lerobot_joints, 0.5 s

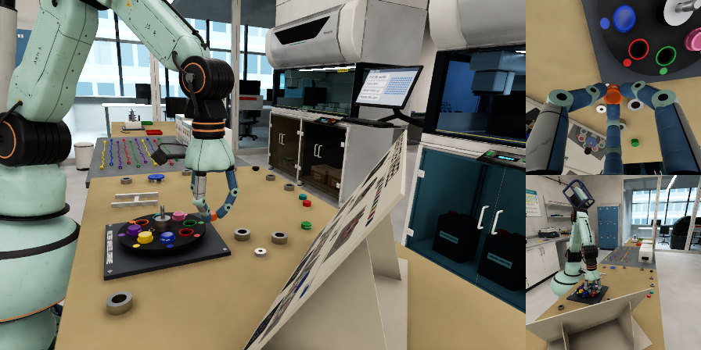R joints 61 15 111 11 50 -104, 207 -385 90, 1 -1 -100, 81 59 0, 19, tips 0 -17 146, 15 9 146, -15 9 146. Torso joints 232. Base. Camera -86 -878 328, 63 73 -27, 76 -65 4
{"j1.pos": 61.0, "j2.pos": 14.7, "j3.pos": 110.5, "j4.pos": 11.3, "j5.pos": 49.6, "j6.pos": -103.8, "grip.pos": 13, "thumb_x.pos": 0.0, "thumb_y.pos": -17.5, "thumb_z.pos": 146.4, "index_x.pos": 15.2, "index_y.pos": 8.7, "index_z.pos": 146.0, "middle_x.pos": -14.9, "middle_y.pos": 8.7, "middle_z.pos": 146.5, "t1.pos": 232.1, "forward.pos": 0.0, "left.pos": 0.0, "turn_left.pos": 0.0}

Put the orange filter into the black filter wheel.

{"j1.pos": 61.4, "j2.pos": -3.6, "j3.pos": 130.6, "j4.pos": 11.6, "j5.pos": 48.5, "j6.pos": -103.4, "grip.pos": 3, "thumb_x.pos": 0.0, "thumb_y.pos": -7.4, "thumb_z.pos": 141.7, "index_x.pos": 2.3, "index_y.pos": 1.1, "index_z.pos": 138.8, "middle_x.pos": -1.5, "middle_y.pos": 0.3, "middle_z.pos": 139.1, "t1.pos": 232.1, "forward.pos": 0.0, "left.pos": 0.0, "turn_left.pos": 0.0}
